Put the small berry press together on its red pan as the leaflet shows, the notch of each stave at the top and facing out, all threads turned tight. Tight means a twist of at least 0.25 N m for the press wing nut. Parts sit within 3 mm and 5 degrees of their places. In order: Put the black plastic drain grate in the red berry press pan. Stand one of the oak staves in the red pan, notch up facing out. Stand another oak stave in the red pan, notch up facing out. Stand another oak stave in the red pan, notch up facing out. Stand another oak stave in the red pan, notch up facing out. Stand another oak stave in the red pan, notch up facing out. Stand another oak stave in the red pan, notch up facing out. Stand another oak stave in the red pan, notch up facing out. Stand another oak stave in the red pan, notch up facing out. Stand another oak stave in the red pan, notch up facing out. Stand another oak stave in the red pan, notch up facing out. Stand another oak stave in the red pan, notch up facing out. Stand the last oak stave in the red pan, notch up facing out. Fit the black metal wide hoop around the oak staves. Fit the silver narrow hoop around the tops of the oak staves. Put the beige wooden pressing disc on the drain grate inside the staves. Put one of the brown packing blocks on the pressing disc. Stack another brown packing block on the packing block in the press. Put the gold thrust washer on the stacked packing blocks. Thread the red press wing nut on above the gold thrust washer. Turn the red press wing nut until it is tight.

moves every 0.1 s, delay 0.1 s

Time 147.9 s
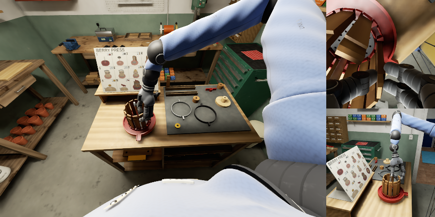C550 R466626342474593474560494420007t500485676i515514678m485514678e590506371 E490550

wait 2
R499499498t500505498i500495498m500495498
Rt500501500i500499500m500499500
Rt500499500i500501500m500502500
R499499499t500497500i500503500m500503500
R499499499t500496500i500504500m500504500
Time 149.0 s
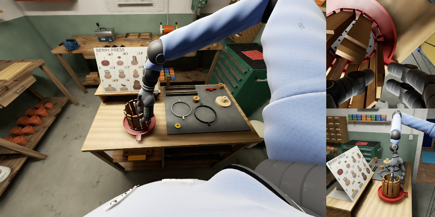C550 R466626342474593474560494420022t500477677i515522678m485521678e591506371 E490550

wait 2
R499498499
R499491499
R499479499
R501465501500501500500
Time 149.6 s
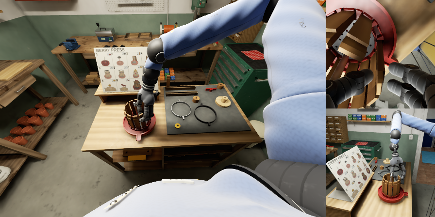C550 R466622342473593474560494420022t500477676i515522678m485522678e591503370 E490550

R503453506500503500500e517474485
R509457521500505500500e523477483
R516476540500506500500e527492487
R522494554500508500500e528506491
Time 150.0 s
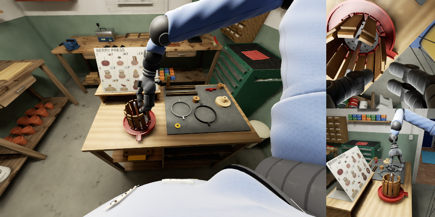C550 R469606349472593476555495417022t500477676i515522678m485522678e598495365 E490550

R524500559500509500500e525507492
R524500559500509500500e521507493
R523500557501510500500e518507494
R523500556501510499500e514507496
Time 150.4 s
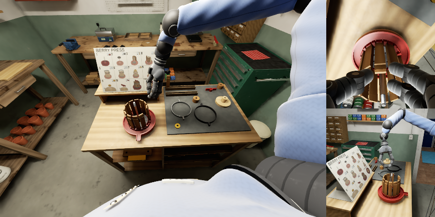C550 R481606377468592479542494410022t500477676i515522678m485522678e610498360 E490550

R524500557501510499500e511507497
R523500557502510500500e509506498
R523501558502511500500e506506499
R524501559501511499500e503506501
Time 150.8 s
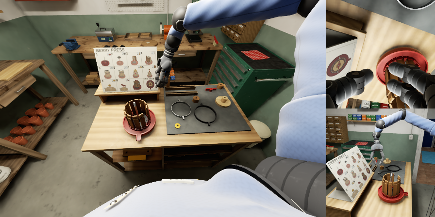C550 R490607399465592484530495405022t500477676i515522678m485522678e613500360 E490550

R523501558501510499500e499507503
R523500557502510500500e497506504
R523500557502509500500
R522505556502509499500
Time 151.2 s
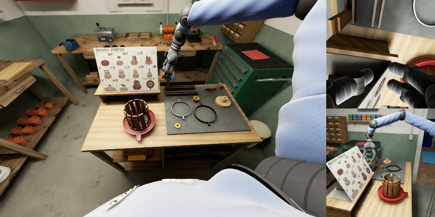C550 R502607428463592490515495401022t500477676i515522678m485522678e613502361 E490550

R521514553501509499500
R515527540501507500500
R507544520e493525511
R501548504e496525509
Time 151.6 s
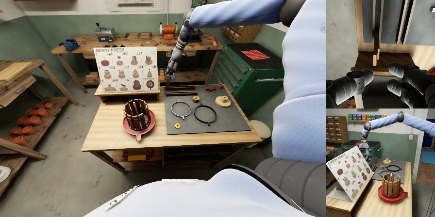C550 R509616444462592493506495400022t500477676i515522678m485522678e609507364 E490550

R499538498
R498521497
R498508498
hold
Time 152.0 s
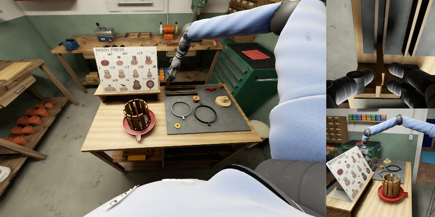C550 R509630445463593494506496400022t500477676i515522678m485522678e608514366 E490550

hold
hold
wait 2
R500498498
hold
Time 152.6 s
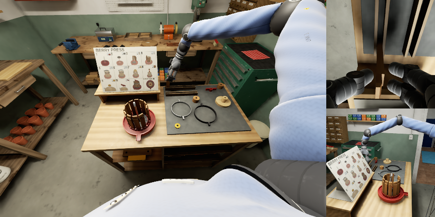C550 R509630445463593494506496400022t500477676i515522678m485522678e608515367 E490550

R499498498
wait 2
Rt500505500i500495500m500495500
hold
Rt500505500i500495500m500495500
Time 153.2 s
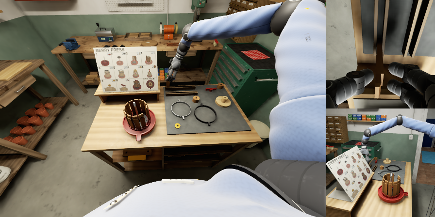C550 R509630445463593494506496400021t500478676i515521678m485521678e609515366 E490550

Rt500505500i500495500m500494500
Rt500505500i500495500m500495500
Rt500502500i500495500m500494500
Rt500502499i500498499m500497499
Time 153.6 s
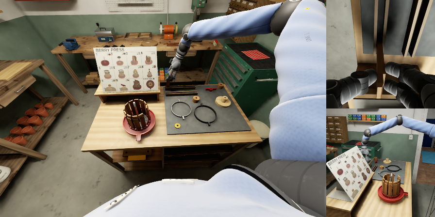C550 R509630445463593494506496400009t500484677i515515678m485515679e609515367 E490550

Rt500507497i500496498m500495497
Rt500512495i500493497m500492496
Rt500513494i500492496m500491496
R499491499t500512495i500491497
R499477498
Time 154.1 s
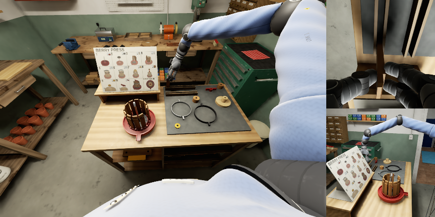C550 R509630445463593494506496400007t500485676i515514678m485514678e609515366 E490550

R499460498500498499500
R499445499500495499500
R498436498500492500500e488465494
R498433496500488500500
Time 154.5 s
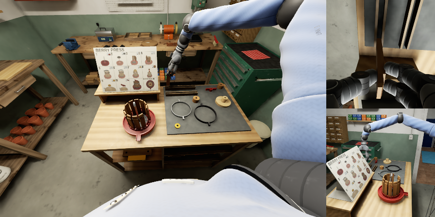C550 R509612444463593493510496401007t500485676i515514678m485514678e608503363 E490550

R495440485500484500500
R489456465500480499500
R485477449500479499500
R483496440499479500500e500487494
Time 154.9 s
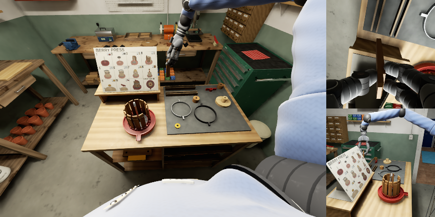C550 R507592437465593486530497405007t500485676i515514678m485514678e605491360 E490550

R483509437499480500500e501493496
R482512436499481500500e500496498
R481512436499481500500
R482512436499481500500
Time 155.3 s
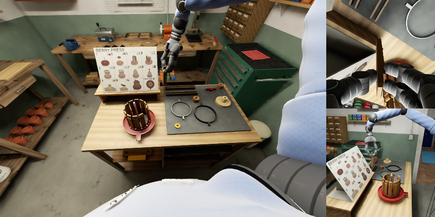C550 R499594408472593476559497419007t500485676i515514678m485514678e606486357 E490550

R482513435499482500500
R482513435499482500500e492499503
R482513436499483500500e489498504
R481513436499484500500e486500506
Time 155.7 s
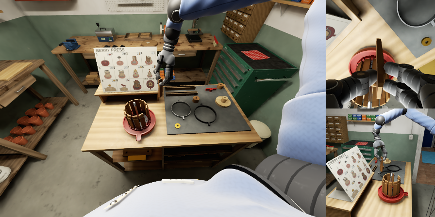C550 R493599385478593470576497435007t500485676i515514678m485514678e605485357 E490550

R481513435499485500500e486502507
R482513435499487500500e486503508
R479517443499490500500e481508512
R473526457499494500500e473514517
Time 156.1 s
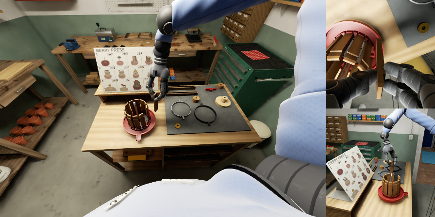C550 R485606355486593466589496455007t500485676i515514678m485514678e596486361 E490550

R472530475499497501500
R479528492
R488520500
R496509501
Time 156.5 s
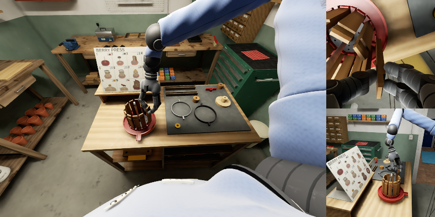C550 R476617347488593465591496459007t500485676i515514678m485514678e588491366 E490550

hold
R499498498
hold
hold
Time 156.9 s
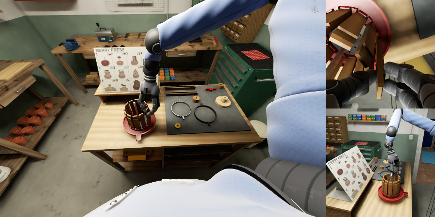C550 R475619347487593464591497459007t500485676i515514678m485514678e587493367 E490550

hold
hold
R499499499
hold
hold
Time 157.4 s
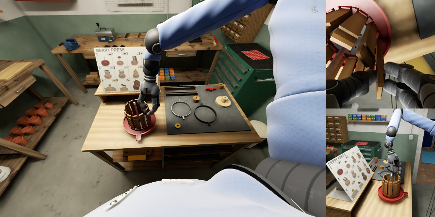C550 R475619347487593464591497459007t500485676i515514678m485514678e587493367 E490550

R498499500
R496500501500499499500
R494500501499499498500
R493500501499499498500
R494501501500499499500
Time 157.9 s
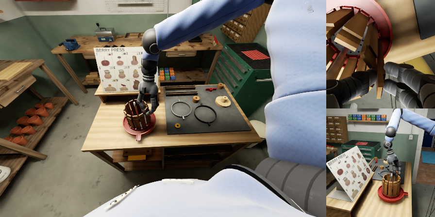C550 R473620348489592463591495460007t500485676i515514678m485514678e583493368 E490550

R495501501500499499500
R497503500
R498504499
R499505498
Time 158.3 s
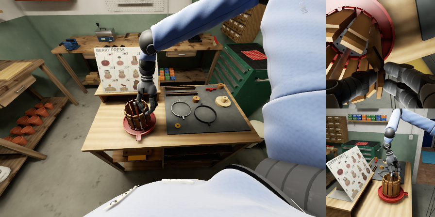C550 R472621349491592463592494461007t500485676i515514678m485514678e580493369 E490550

R499504499i500490496
R499505499
R499505499
R499505499
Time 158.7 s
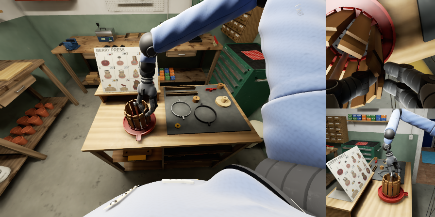C550 R472624349491592463592494461007t500485676i515514678m485514678e580495370 E490550

R499504499
R499504499
R499505498e498501501
R499503498e499501501
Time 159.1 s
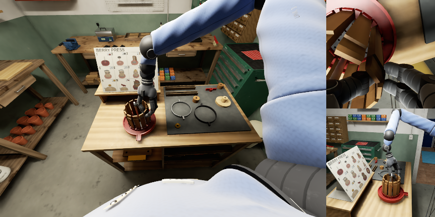C550 R472626349490592463592494461007t500485676i515514678m485514678e579496371 E490550

R500498499e503504501
Re503505501
hold
hold
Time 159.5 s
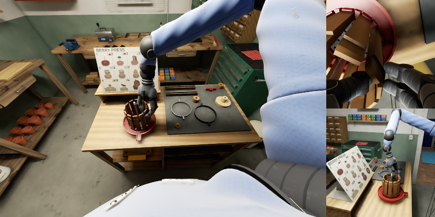C550 R472626349490592463592494461007t500485676i515514678m485514678e579497371 E490550

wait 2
Rt500508497i500494497m500494498
Rt500502499i500498499m500498499
Rt500499500i500501500m500501500
Rt500498500i500502500m500502500
Rt500497500i500503500m500503500
Rt500496500i500505500m500505500
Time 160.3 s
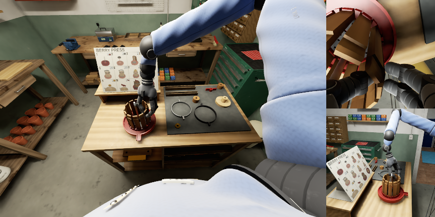C550 R472626349490592463592494461012t500482676i515516678m485516678e579497371 E490550

Rt500492500i500508500m500508500
hold
hold
hold
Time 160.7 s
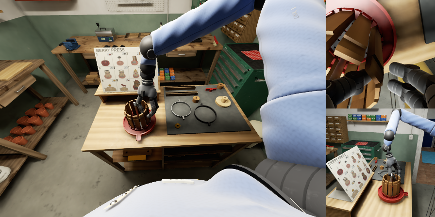C550 R472626349490592463592494461027t500475677i515524678m485524678e579497371 E490550

hold
hold
R499496498
R499486498
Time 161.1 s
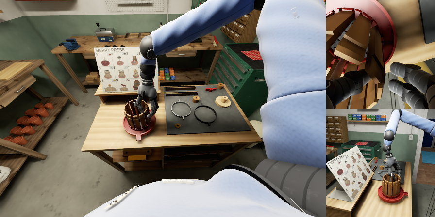C550 R472626349490592463592494461028t500474676i515524678m485524678e579497371 E490550

R499475499501502500500
R500467502503510500500
R501465505504520499500e527486487
R502471509506531498500e529489486
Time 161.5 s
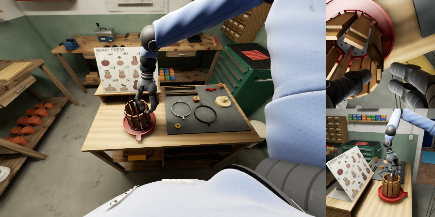C550 R472615350487593467587495451028t500474676i515524678m485524678e584492368 E490550

R501480512508538496500
R501485515508540495500
R500486517507538495500
R500486516504527496500e502490494
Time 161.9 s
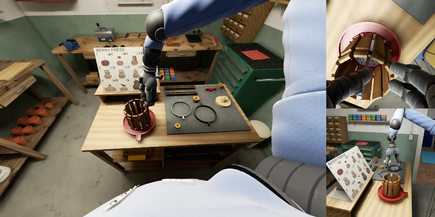C550 R473606358479597489542499409028t500474676i515524678m485524678e593487363 E490550

R499488513502514498500e501491495
R500493507501505499500
hold
hold
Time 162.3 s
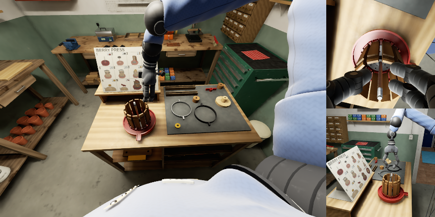C550 R473603362480598494530500405028t500474676i515524678m485524678e593484361 E490550

hold
hold
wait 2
R499498498
hold
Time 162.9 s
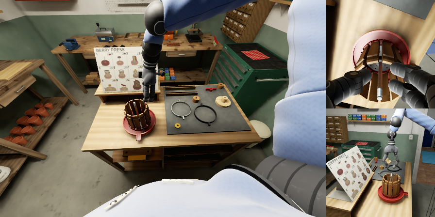C550 R473603362480598494531500405028t500474676i515524678m485524678e593484361 E490550

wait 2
Rt500494502i500507502m500507502
Rt500468505i500532504m500532504
Rt500436497i500565497m500559499
Rt500426485i500571488m500579483
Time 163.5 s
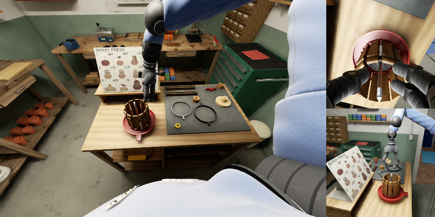C550 R473603362480598494531500405047t500464679i515534681m485534681e593484361 E490550

Rt500442478i500562478m500558482
Rt500467482i500537482m500538481
Rt500484489
Ri500506495
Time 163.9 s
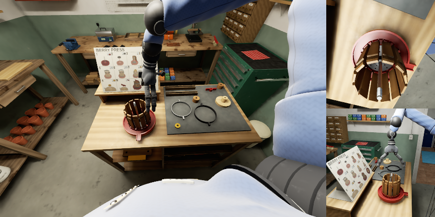C550 R473603362480598494531500405152t500388662i515613665m485611666e593484361 E490550

Rt500498497
Rt500500498
hold
R507502499500502500500
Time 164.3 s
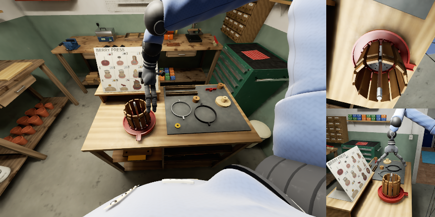C550 R473603362480598494531500405152t500382657i515618661m485618660e593484361 E490550

R519506499500505501500
R534510499499508503500
R547514499499512505500e564526484
R553516499499514506500e570522475
